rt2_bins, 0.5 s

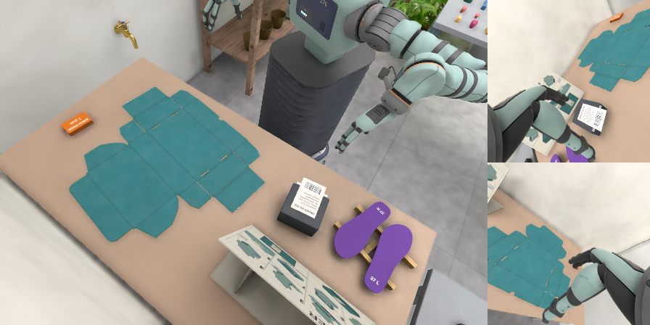R 468 7 1179, 0 0 -100, 100 0 0, 81, tips 13 -10 103, 18 89 104, 3 90 105. L 356 457 1080, 0 0 -100, -100 0 0, 81, tips 13 10 103, 18 -89 104, 3 -90 105. Base. Camera 851 632 1645, -33 -40 -86, -83 55 6

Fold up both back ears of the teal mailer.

0 128 128 128 128 128 128 0 128 128 128 128 128 128 128 128 128 132 131 122 122 130 121 0 128 128 128 128 128 128 128 128 128 128 128 128
